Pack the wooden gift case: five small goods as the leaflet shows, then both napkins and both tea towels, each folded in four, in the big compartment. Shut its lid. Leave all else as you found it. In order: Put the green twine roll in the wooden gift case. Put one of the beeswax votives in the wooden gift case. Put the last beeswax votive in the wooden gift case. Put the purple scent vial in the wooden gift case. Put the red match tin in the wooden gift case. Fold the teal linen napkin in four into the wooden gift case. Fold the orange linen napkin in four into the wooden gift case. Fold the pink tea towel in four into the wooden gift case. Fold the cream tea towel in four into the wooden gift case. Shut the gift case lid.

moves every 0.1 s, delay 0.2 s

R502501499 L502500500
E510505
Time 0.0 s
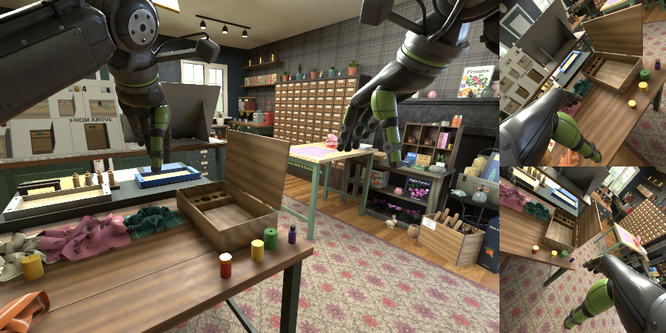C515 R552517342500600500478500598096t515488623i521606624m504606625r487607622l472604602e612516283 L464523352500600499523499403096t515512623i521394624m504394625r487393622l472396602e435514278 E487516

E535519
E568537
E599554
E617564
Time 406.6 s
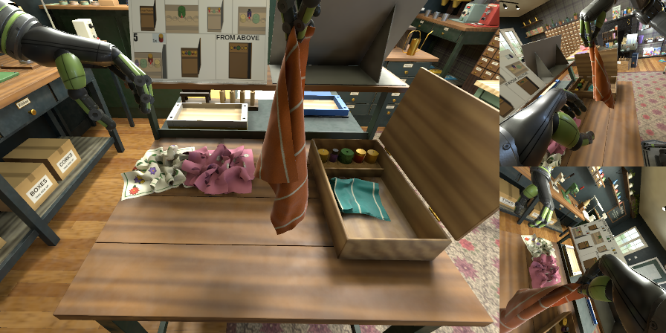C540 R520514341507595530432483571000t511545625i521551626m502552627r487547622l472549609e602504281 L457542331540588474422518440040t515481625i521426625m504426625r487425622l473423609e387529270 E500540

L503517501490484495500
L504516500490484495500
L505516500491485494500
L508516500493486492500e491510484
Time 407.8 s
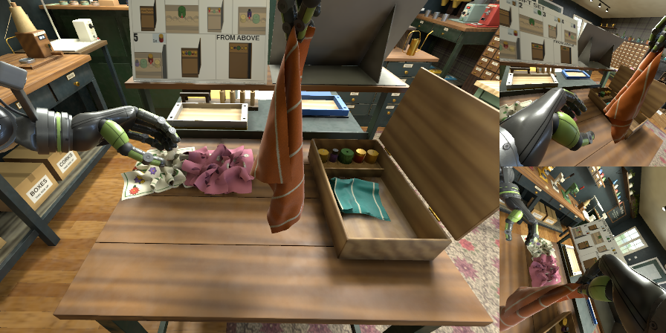C540 R520514341507595530432482571000t511545625i521551626m502552627r487547622l472549609e602504281 L468560333583555490481510402040t515481625i521426625m504426625r487425622l473423609e378541257 E500540

L513508498498492493500
L512508497498493494500e498506496
L512509497498493495500
L512509497497494495500
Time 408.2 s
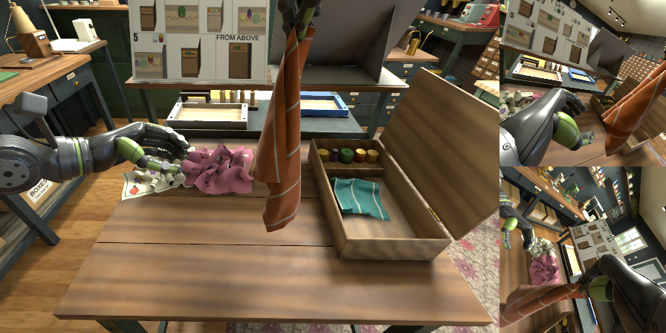C540 R520514341507595530432482571000t511545625i521551626m502552627r487547622l472549609e602504281 L473564333590544500497507400040t515481625i521426625m504426625r487425622l473423609e378541256 E500540

L513509497498494495500
L512510498498494495500
L510509498498494495500
L509507499499494495500
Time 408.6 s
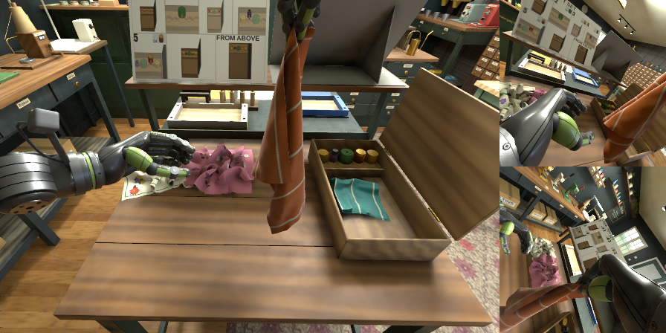C540 R520514341507595530432482571000t511545625i521551626m502552627r487547622l472549609e602504281 L475567333592537508507504400040t515481625i521426625m504426625r487425622l473423609e377544257 E500540

L509507498499493495500
L509508499498493495500
L507506499499495496500
L504503499500498498500
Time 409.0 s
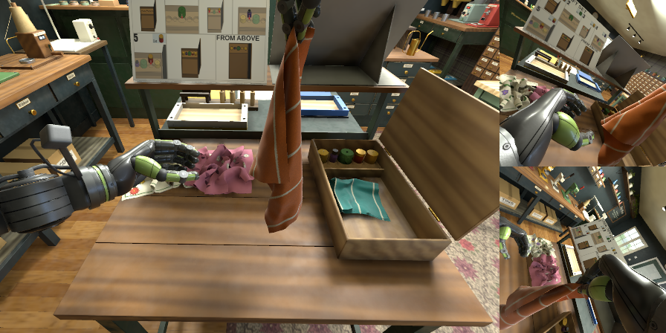C540 R520514341507595530432482571000t511545624i521551626m502552627r487547622l472549609e602504281 L478569333594531516516501401040t515481625i521426625m504426625r487425622l473423609e378552259 E500540

hold
hold
hold
hold
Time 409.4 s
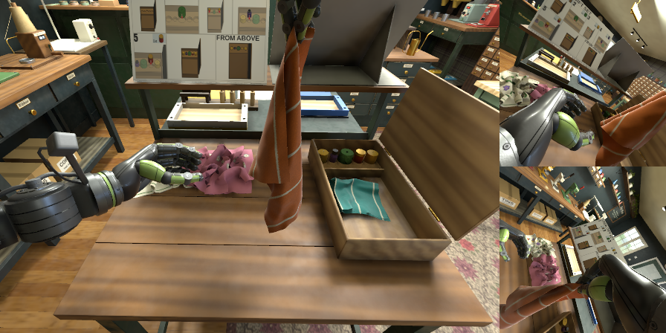C540 R520514341507595530432482571000t511545624i521551626m502552627r487547622l472549609e602504281 L479570334594528519519500402040t515481625i521426625m504426625r487425622l473423609e378554260 E500540

hold
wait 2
R502501498501496500500
R502501497503492500500
R503500495504487499500
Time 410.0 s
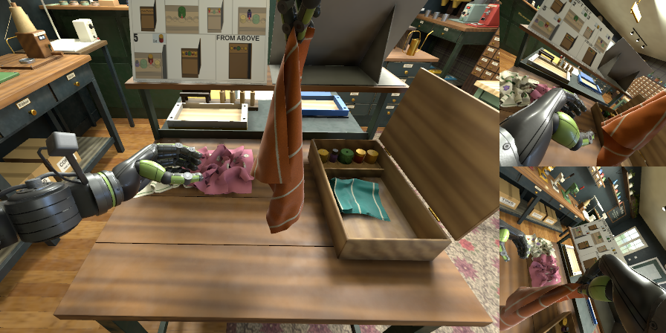C540 R520514341507595530432482571000t511545624i521551626m502552627r487547622l472549609e602504281 L479570334594528519519500402040t515481625i521426625m504426625r487425622l473423609e378554260 E500540

R503500494505483499500e500504503
R504500495506482499500
R504501495506482499500
R503500495506482499500
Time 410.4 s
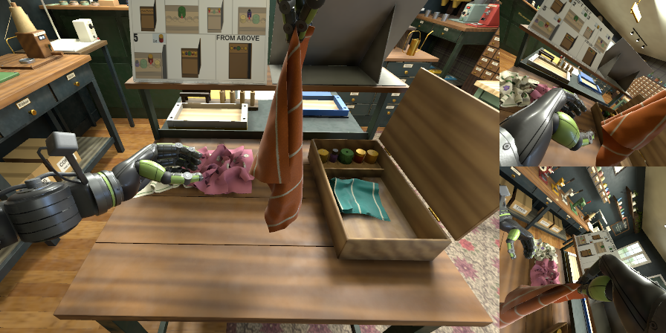C540 R520514339502593536420480556000t511545624i521550626m502552627r487547622l472549609e606508281 L479569334594528519519500402040t515481625i521426625m504426625r487425622l473423609e378554260 E500540

R503500494506482498500
R503500494506482499500
R503500495506482499500
R504501496506482499500
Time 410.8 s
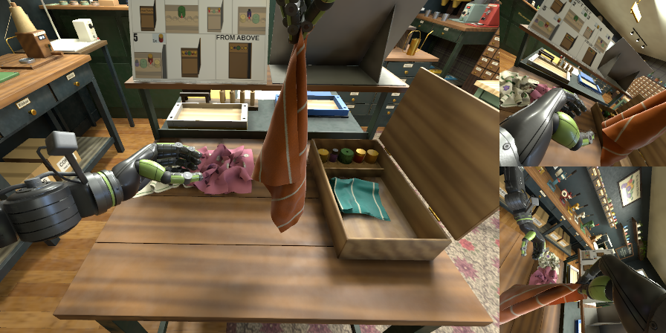C540 R521513338493590544408478531000t511545624i521550626m502553627r487547622l472549609e610513283 L479569334594528519519500402040t515481625i521426625m504426625r487425622l473423609e378554260 E500540

R504501495505482498500
R504500495505482498500
R503500495506482499500e491502510
R503501495506482499500
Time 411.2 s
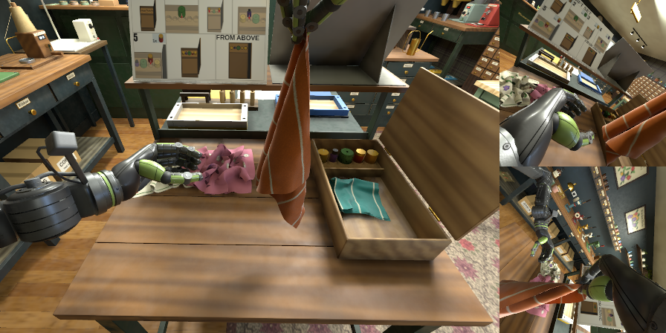C540 R521513336483586548402478504000t511545624i521550625m502553627r487547622l472549609e611519286 L479569334594528519519500402040t515481625i521426625m504426625r487425622l473423609e378554260 E500540

R504500495506482499500
R503501496506482498500
R503500496506482498500
R503500495506482499500
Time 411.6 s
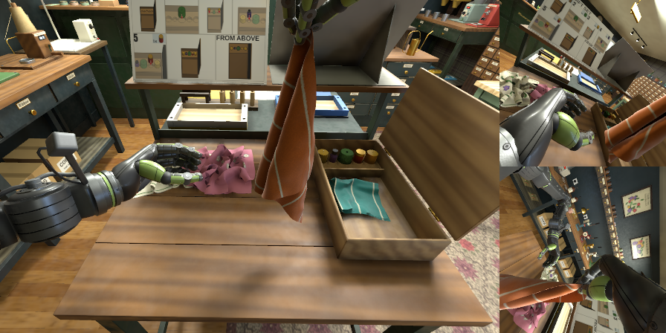C540 R522513335471582549405481476000t511546624i521549625m502553627r487547622l472549609e611524288 L479570334594528519519500402040t515481625i521426625m504426625r487425622l473423609e378554260 E500540

R504500495505482499500
R503501496505482498500
R503501496506482498500e481495511
R503501496506482498500e481494510
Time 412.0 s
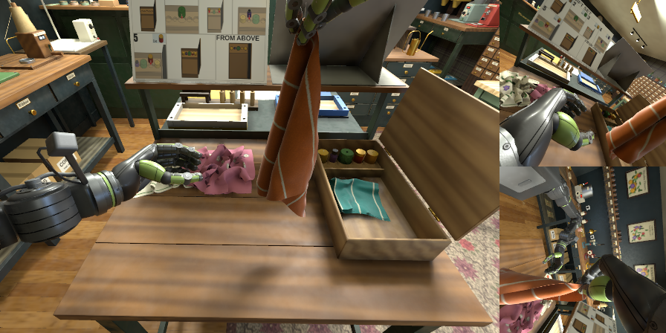C540 R522512333459579547415486450000t511546624i521549625m502553627r487547622l472549609e608527292 L479570334594528519519500402040t515481625i521426625m504426625r487425622l473423609e378554260 E500540

R504500496506482498500
R503500496506482499500
R503500496505483499500
R502500496504486499500
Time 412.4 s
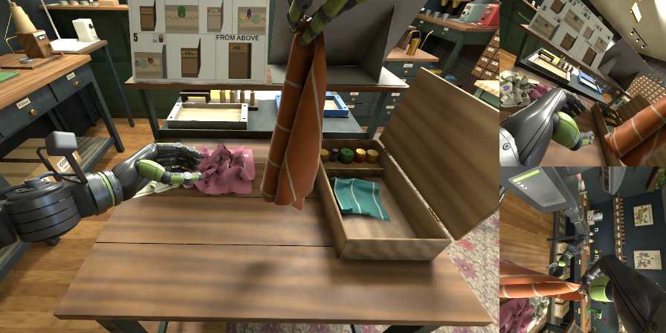C540 R522512332450576541431493428000t511546624i521549625m502553627r487547622l472549609e604527295 L479569334594528519519500402040t515481625i521426625m504426625r487425622l473423609e378554260 E500540

R502501497503490499500
R502501498502494499500
hold
hold
